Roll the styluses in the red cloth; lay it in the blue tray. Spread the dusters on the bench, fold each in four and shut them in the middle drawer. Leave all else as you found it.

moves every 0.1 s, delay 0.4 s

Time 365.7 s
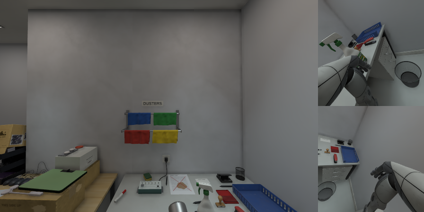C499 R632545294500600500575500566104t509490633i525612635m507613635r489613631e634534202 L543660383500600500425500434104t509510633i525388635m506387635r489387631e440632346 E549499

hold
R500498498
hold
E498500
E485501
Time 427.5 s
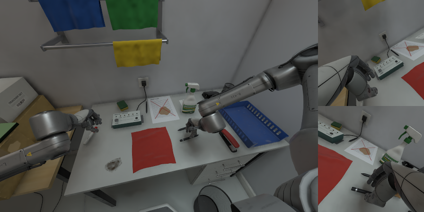C543 R546649350491599492489507599026t515529634i525572636m506572635r489572631e611532326 L421617340513598513512511401026t515471634i525428635m507428635r489428631e352583248 E489543

hold
hold
L500499499500500500500
hold
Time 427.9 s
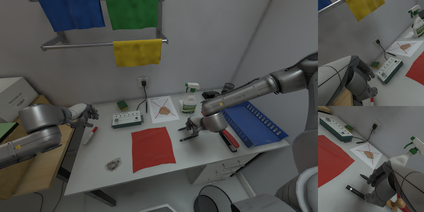C543 R549649353500600499468501595026t515529634i525572636m506572635r489572631e615534323 L416612344503599517488517402026t515471634i525428635m507428635r489428631e349574247 E489543

hold
R501499499t500498501i500504501m500497499
Rt498487502i498516502m499485488r500492497
Rt496475502i496529502m499477470r500475478
Rt495471499i493533498m500478458r500470454
Rt496473497i494524496m501491460r499481452
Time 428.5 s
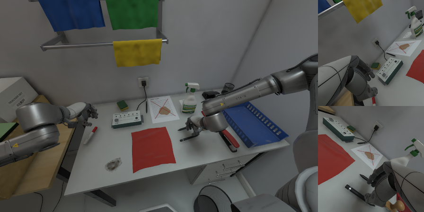C543 R549649354501600500466500594026t515529634i525572636m506572635r489572631e616534322 L416611344503598517486518403026t515471634i525428635m507428635r489428631e348572246 E489543

Ri495511497r501495468
Ri498505498m501500492
Rm500500497r501500494
Rr500501495
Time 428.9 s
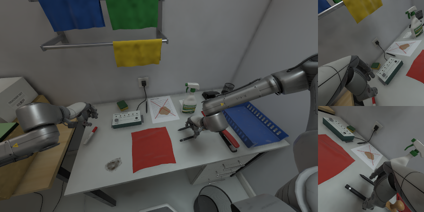C543 R549649354501600500466500594052t511506636i521601638m505548605r488547607e617534322 L416611344503598517486518403026t515471634i525428635m507428635r489428631e348572246 E489543

Rr500502496
hold
hold
hold
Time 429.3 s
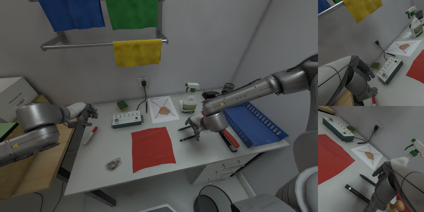C543 R549649354501600500466500594073t509490633i517612634m507546582r489542575e617534322 L416611344503598517486518403026t515471634i525428635m507428635r489428631e349572246 E489543

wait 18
R500503499t501504501i500493502
R500506499t501508501i499490502
R501508499t502510501i500487501
R501507500t502510500i500489500
R501508499500501500500t501509500i500491498
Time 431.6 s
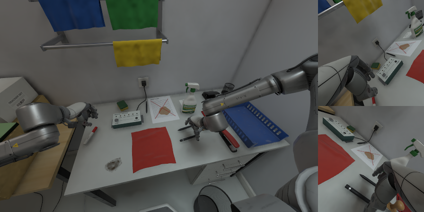C543 R549649354501600500466500594073t509490633i517612634m506547580r489544571e617534322 L416611344503598517486518403026t515471634i525428635m507428635r489428631e349572246 E489543

R501508499t502509496i500492494
R501507499t502510493i500491491
R500507500t502510491i500491490
R500508499t502510491i500491493
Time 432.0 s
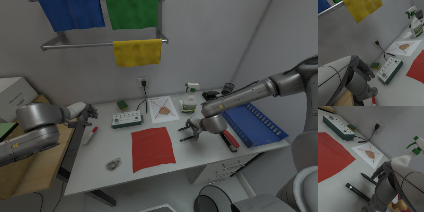C543 R549652354501600500466500594053t511502634i516596636m506547580r489544571e616537323 L416611344503598517486518403026t515471634i525428635m507428635r489428631e348572246 E489543

R501508499t502510494i501490497
R501507499t501509497i501490499
R501507499500501501500i501495500
R501508499t501504500i501495500
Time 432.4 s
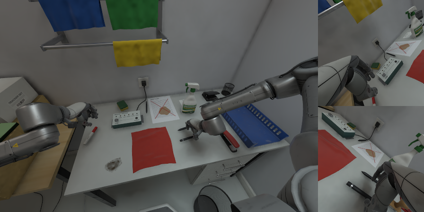C543 R549656354501600500467501594033t514515626i516584625m506547580r489544571e616539324 L416611344503598517486518403026t515471634i525428635m507428635r489428631e348572246 E489543

R501508499t500503500
R501508499i500497500
R501507499t501504500
Rt500502500i500498500
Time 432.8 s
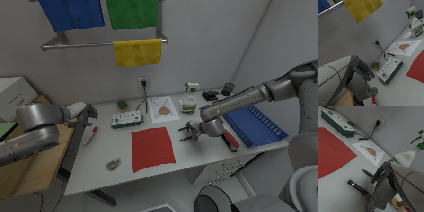C543 R550659354500600499468501595019t515525622i518574623m506547580r489544571e615542324 L416611344503598517486518403026t515471634i525428635m507428635r489428631e349572246 E489543

Rt500505499i501494498m500500498r500500498
Rt500501500i500499500m500501500r500500501
Ri499501500r500500501
R500500500i499503501m500500502
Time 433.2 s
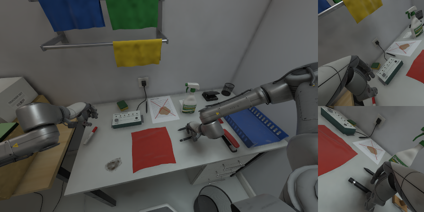C543 R550663354500600499468501595014t516529622i518571624m506547580r489544571e615545324 L416611344503598517486518403026t515471634i525428635m507428635r489428631e349572246 E489543

R500503500
R500506499
R500508499
R500508500
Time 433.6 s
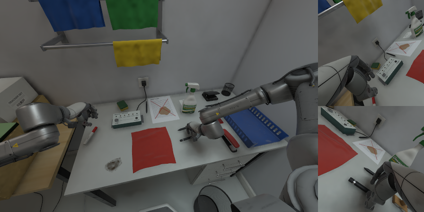C543 R550663354500600500468500595012t516531622i518570623m506547579r489544571e615546324 L416611344503598517486518403026t515471634i525428635m507428635r489428631e349572246 E489543

R500508500e495506506
R500508499
R500505499
hold
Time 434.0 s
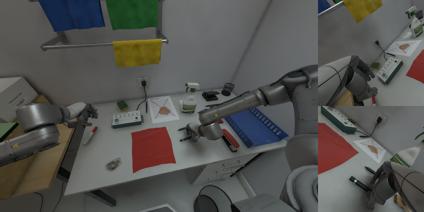C543 R550665354500600500468500595012t516530622i518571624m506547580r489544571e615548325 L416611344503598517486518403026t515471634i525428635m507428635r489428631e349572246 E489543

hold
hold
hold
R500500500
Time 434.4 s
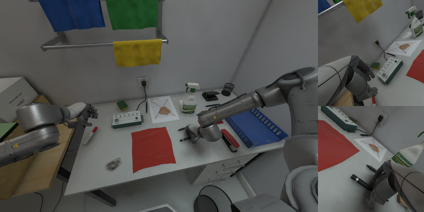C543 R550668354500600500468500595012t516530622i518571624m506547580r489544571e613550326 L416612344503598517486518403026t515471634i525428635m507428635r489428631e349572246 E489543

hold
R500501499
hold
R501501499
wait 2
Rt500501500i500499500
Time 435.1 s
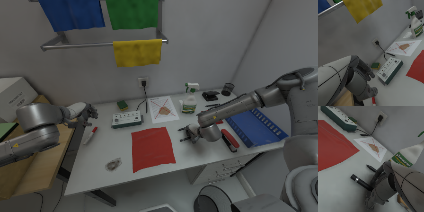C543 R550669354500600500468500595012t516530622i518571623m506547580r489544571e613550326 L416612344503598517486518403026t515471634i525428635m507428635r489428631e349572246 E489543

Rt501504500i501496500
hold
Rt500504500i500496500
Rt501504501i500496501
Rt501504501
Rt501505500i500496501
Rt501506499i500495500
